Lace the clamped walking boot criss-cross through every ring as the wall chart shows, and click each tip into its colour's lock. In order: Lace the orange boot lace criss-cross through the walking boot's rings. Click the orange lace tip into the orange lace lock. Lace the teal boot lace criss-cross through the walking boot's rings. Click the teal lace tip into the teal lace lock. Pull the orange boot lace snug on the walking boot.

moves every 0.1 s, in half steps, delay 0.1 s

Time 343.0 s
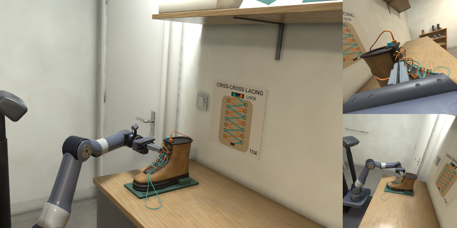C512 R494620604579503439439500421004e409613565

R487474504513500517500
R488476503511500516500
R490482501510500512500
R493490498506498507500
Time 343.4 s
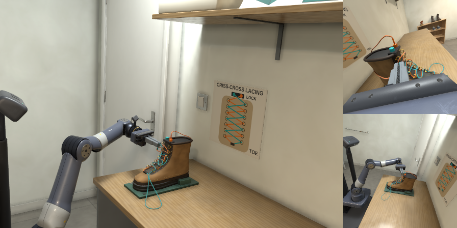C512 R491615605578518440439500421004e408613565

hold
R499498498500500500500
hold
hold
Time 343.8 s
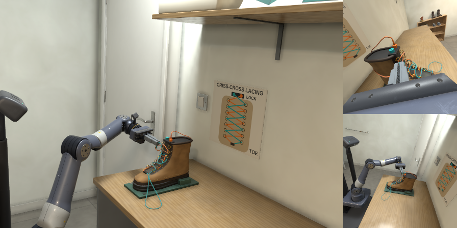C512 R490615605578521441439500421004e408613565

hold
R501496498494500493500
R503492497487500485500
R506490498483500478500
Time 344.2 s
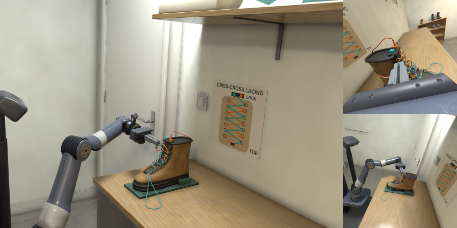C512 R491614605578516440439499421004e408613565

R506490498482500472500
R504490499482500474500
R504492499486500481500
R501496498493500490500
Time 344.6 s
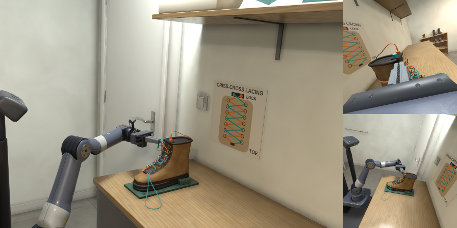C512 R492612605579493439439500421004e408613565

hold
hold
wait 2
R499492496
R498488494
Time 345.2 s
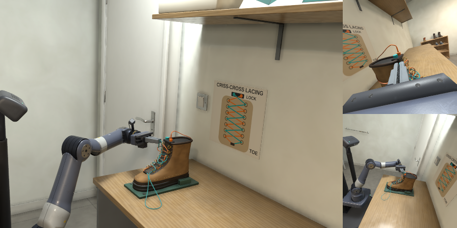C512 R492611605579490439439500421004e408613565

R491486492502500501500
R483488490506500505500
R469496488509498508500
R463510488512498511500
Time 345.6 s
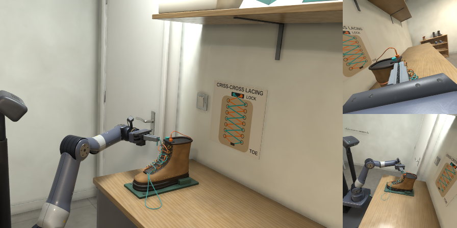C512 R488610604580494440440501420004e406611563

R469534492514500513500
R477554500516498512500
R491566505514498513500
R506568505514498513500
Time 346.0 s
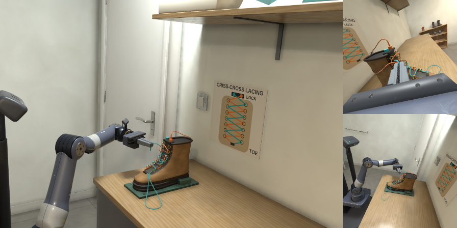C512 R483620604580508441441504420004e404610561

R518564505511500509500
R523554506506500507500
R526544503503500503500
R527534499
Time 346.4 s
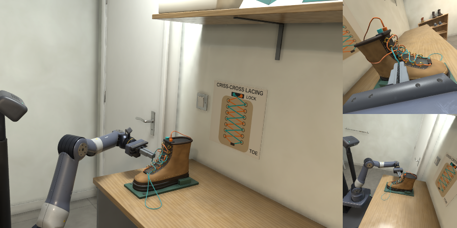C512 R488633605580515442441506420004e406612564

R520524498
R511514495500500500522
R505504494
hold
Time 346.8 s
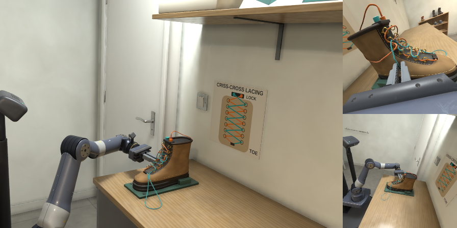C512 R491637605580515442441505420018e408613564

hold
hold
R501490498
R503482497
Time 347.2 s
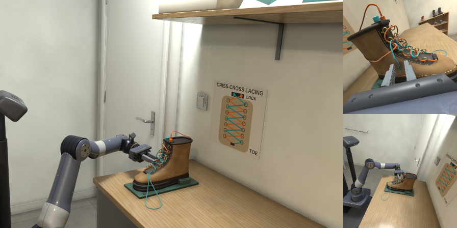C512 R491636605580515442441506420026e408613564

R503486495
R501494496
hold
hold
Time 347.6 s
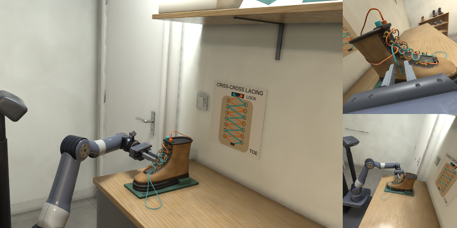C512 R491634605580515442441506420026e408612564

hold
hold
R499494498498500492492
R498490501496500485500
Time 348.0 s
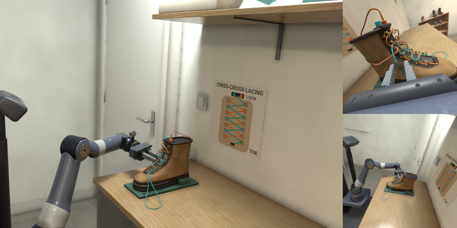C512 R491634605580514442441506420026e408612564

R496492501495502483500
R496492499496502485500
R498494499495500491500
hold
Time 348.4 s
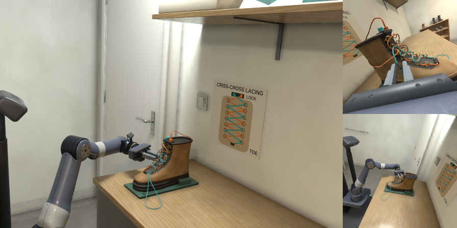C512 R490632605581503441441510420018e408613565

hold
R501498498500500500482
hold
hold
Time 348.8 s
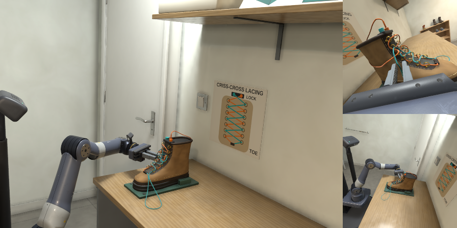C512 R491632605581502441441509420011e408613565

hold
hold
hold
hold
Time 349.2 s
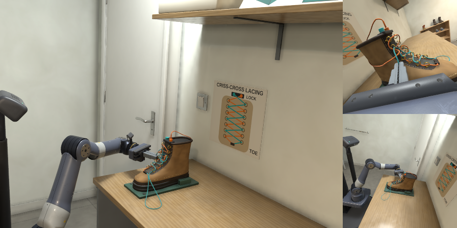C512 R491632605581502441441509420002e408613565

hold
R492498502501498502500
R483496507498494507500
R478488510489482520500
R476482511482468532500
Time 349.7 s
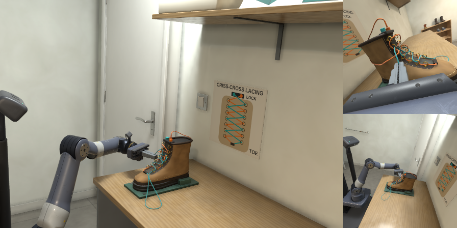C512 R488632607583504444444505417002e407612565

R476478511479460542500
R476476511475456545500
R476476511473454545500
R477476509473454545500
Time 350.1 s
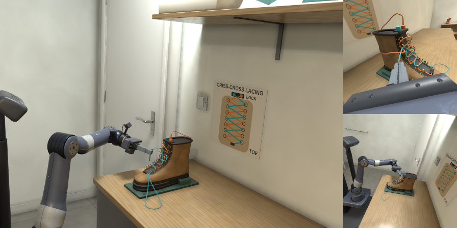C512 R482626610592528472480473406002e398605548

R478476504473454543500
R479476498472452539500
R479476492469450536500
R477476486468448532500
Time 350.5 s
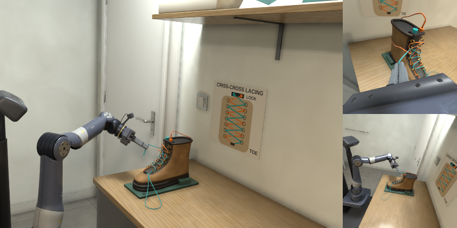C512 R478622610587550493519455413002e395603539

R479478483467446528500
R479476479468446526500
R483478476468446518500
R488478472469444509500
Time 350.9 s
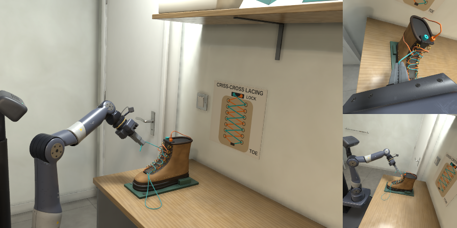C512 R473617606573567511560445442002e392602530

R493478469473442500500
R499478467476442490500
R505478467479440479500
R512484469485442471500
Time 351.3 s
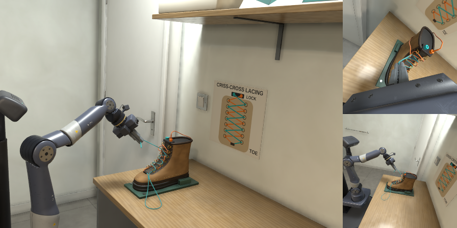C512 R473612599566568530573433490002e385602520

R522490475492444465500
R529496483497448461500
R529502492500460465500
R526506497504472470500
